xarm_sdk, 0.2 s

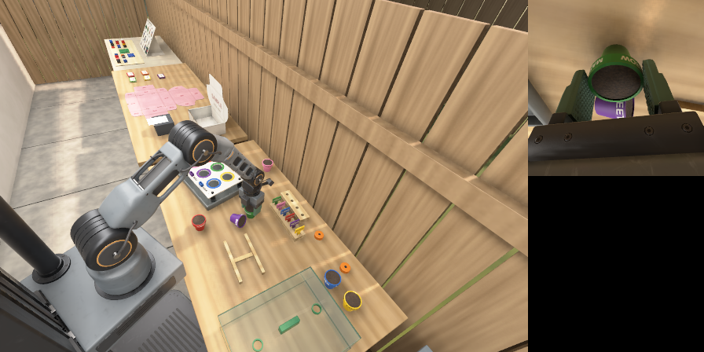R 558 -66 854, 0 0 -100, -5 -100 0, 56. Base. Camera -15 -493 1691, 62 41 -67, 59 -80 6
arm.set_servo_cartesian([557.6, -65.9, 854.1, 179.9, -0.1, -2.6])
arm.set_gripper_position(508)
base.move(0.0, 0.0, 0.0)

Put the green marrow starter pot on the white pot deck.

arm.set_servo_cartesian([557.6, -65.9, 861.0, 179.9, -0.1, -2.6])
arm.set_gripper_position(454)
base.move(-0.2, 0.0, 0.0)
